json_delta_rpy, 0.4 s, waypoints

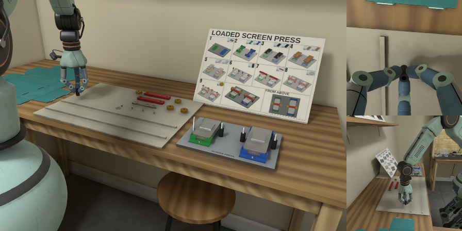R 474 250 55, 0 1 -100, 90 -43 0, 9, tips 0 -13 146, 10 6 147, -11 7 146. Base. Camera -289 -496 424, 83 37 -42, 42 -91 3

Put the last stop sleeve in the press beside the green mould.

{"arm": {"position": {"x": 0.2, "y": 0.0, "z": 21.4}, "rotation": {"roll": 0.0, "pitch": 0.1, "yaw": 0.0}, "grip": 0.00, "thumb": {"thumb_x": 0.0, "thumb_y": 5.0, "thumb_z": -2.4}, "index": {"index_x": -8.2, "index_y": -3.8, "index_z": -4.5}, "middle": {"middle_x": 7.9, "middle_y": -4.4, "middle_z": -4.2}}}
